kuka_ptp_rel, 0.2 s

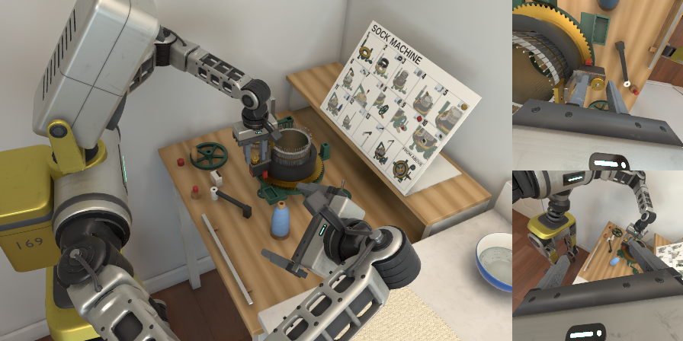R joints 108 69 -87 90 -21 99 -107, 356 -239 469, -34 81 -48, 66 57 49, 110. L joints 90 53 -101 103 87 -79 -33, 441 246 163, 0 0 -100, -99 -12 0, 33. Torso joints 478. Base. Camera 170 -702 1061, 20 69 -69, 96 -28 0

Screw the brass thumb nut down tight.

L: PTP_REL {A1 0.02, A2 0.04, A3 0.01, A4 0.01, A5 -0.02, A6 0.02, A7 0.21}
L: GRIP(0.4)
